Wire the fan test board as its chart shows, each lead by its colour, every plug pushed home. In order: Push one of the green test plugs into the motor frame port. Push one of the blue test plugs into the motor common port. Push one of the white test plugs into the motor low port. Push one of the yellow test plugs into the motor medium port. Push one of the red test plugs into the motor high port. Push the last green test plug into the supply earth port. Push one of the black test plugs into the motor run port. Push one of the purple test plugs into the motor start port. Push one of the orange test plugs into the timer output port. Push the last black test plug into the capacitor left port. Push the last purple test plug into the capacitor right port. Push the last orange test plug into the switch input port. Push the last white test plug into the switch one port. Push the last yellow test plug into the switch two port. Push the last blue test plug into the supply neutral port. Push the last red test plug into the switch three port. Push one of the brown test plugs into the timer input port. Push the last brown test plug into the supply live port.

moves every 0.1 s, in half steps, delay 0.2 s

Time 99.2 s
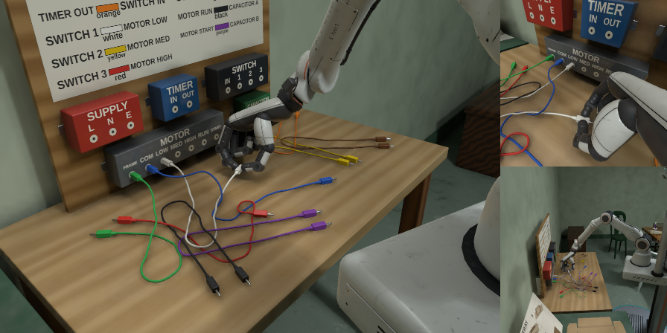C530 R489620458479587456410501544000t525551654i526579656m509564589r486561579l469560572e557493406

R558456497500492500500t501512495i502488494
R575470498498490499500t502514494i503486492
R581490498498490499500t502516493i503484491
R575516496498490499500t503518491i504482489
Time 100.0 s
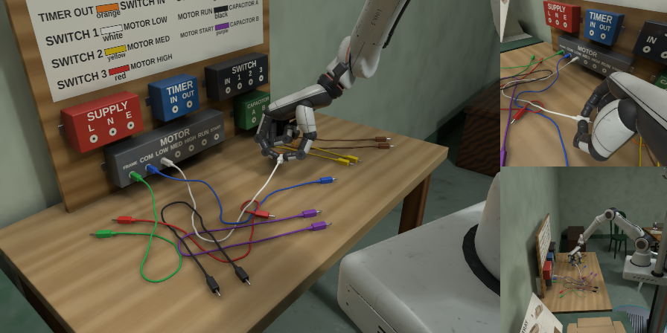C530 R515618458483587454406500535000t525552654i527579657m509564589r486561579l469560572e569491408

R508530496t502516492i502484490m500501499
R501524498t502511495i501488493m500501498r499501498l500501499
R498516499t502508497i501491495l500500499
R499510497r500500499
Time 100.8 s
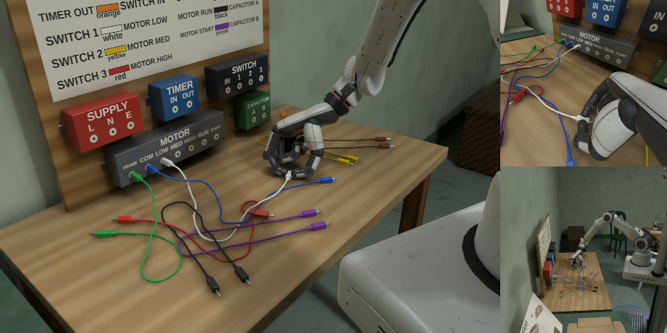C530 R517626457484587454406500534000t525551654i526579657m509565589r486562579l469559572e570497411

Rt501504498i501495497
Rt499500500i500499500l500500499
Rt500499500i500501500l500500499
Rt500499500i500502500l501500500
Rt501498500i500502500l500500501
Rt500497500i499502500
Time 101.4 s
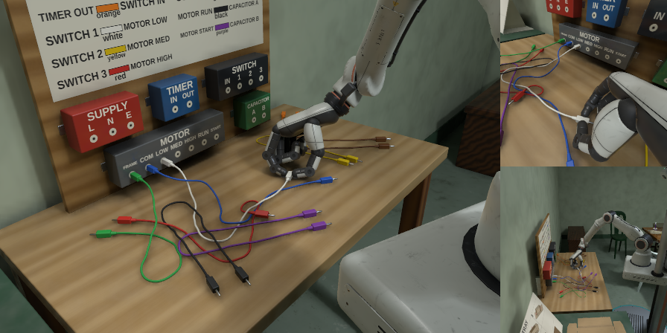C530 R517626457484587454406500534002t525549655i526581657m509565589r485562579l468559571e570497411

Rt500493500i499508500m500498506r500497504l501497503
Rt499495500i499507499m500499508r500498504l502496505
Rt500498500m500499508r500497509l501498505
Rm499500508r500499506l501499508
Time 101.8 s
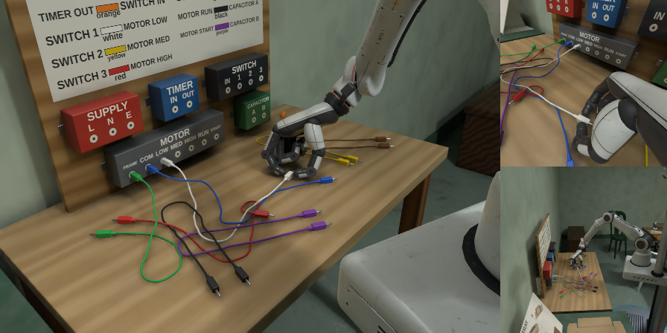C530 R517626457484587454406500534011t525544655i525588657m509563594r486559582l469556574e570497411

Rt500501500m499499507
Rm500498505r500500503l501500505
Rm500500503r500500503
Rm500500503r500500503l501500502
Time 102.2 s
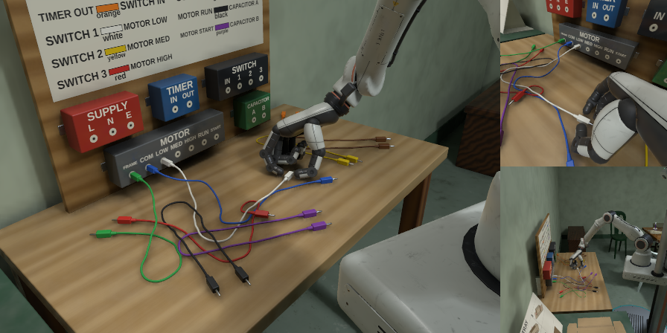C530 R517626457484587454406500534010t525544655i525590656m509561603r486558589l469555582e570497411

Rm500501502r500500503
Rr500499502
R501496498
R501488498
R502478501
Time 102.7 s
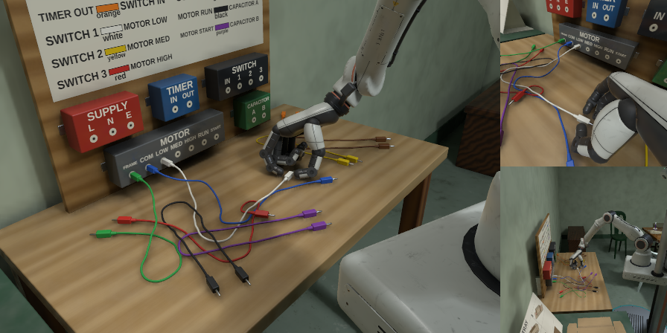C530 R517626457484587454406500534010t525544655i525590656m509562605r486557593l470555584e570496411

R504470508
R504474508
hold
hold
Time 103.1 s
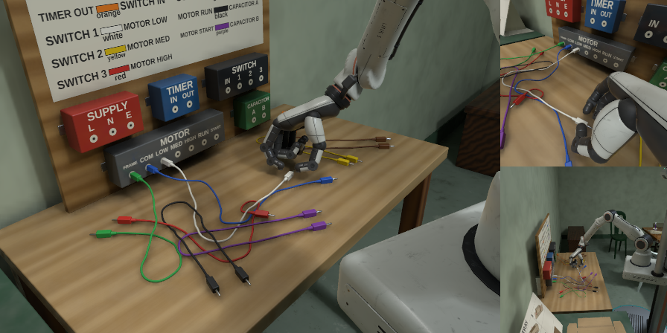C530 R518621459484587454406500534010t525544655i525590656m509562605r486557593l470555584e571494409

R501498498
hold
R499486497500494500500
R493466496500488500500
R488442492502480501500
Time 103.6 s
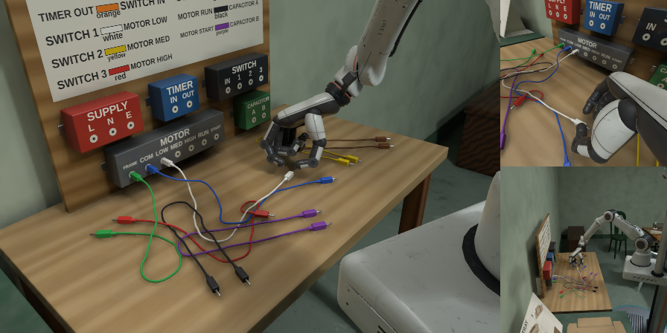C530 R518620459484587454406501534010t525544655i525590656m509562605r486557593l470555584e570494409

R485422488501474503500
R481412487499470502500
R481414487500470500500
R483424488500474500500
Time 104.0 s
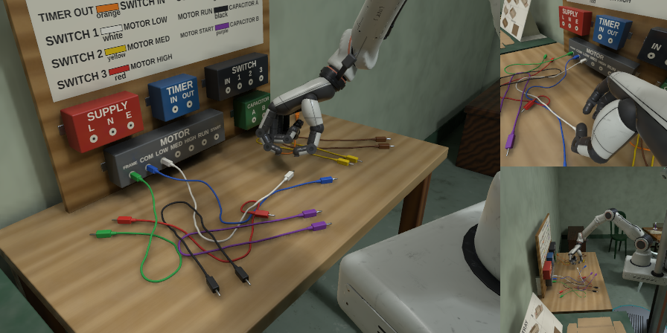C530 R516607457490588453402499518010t525544655i525590656m509562605r486557593l470555584e568488406

R487440489497480501500
R492462493497486501500
R497482497
hold
